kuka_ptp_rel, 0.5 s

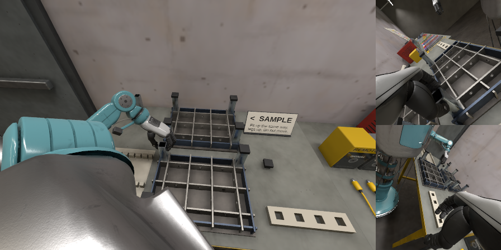R joints 98 63 -101 85 129 -71 -77, 458 -314 225, 0 0 -100, 0 100 0, 52, tips 15 13 124, 21 80 125, 4 80 125. L joints -31 38 45 119 86 -84 -53, 257 421 123, 1 -7 -100, -71 70 -5, 25, tips 15 -26 124, 22 -66 126, 4 -66 126. Torso joints 401. Base. Head 51 44. Camera 91 64 611, 45 56 -70, 78 -63 0

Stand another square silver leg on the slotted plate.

R: GRIP(51.7)
L: PTP_REL {A1 -0.01, A2 -0.02, A3 0.02, A4 0.05, A5 -0.01, A6 -0.01, A7 0.02}
L: GRIP(44.9)
L: SET_thumb({thumb_x -0.6, thumb_y 22.5, thumb_z 2.8})
L: SET_index({index_x 0.6, index_y -19.4, index_z 2.2})
L: SET_middle({middle_x -0.3, middle_y -16.2, middle_z 1.7})
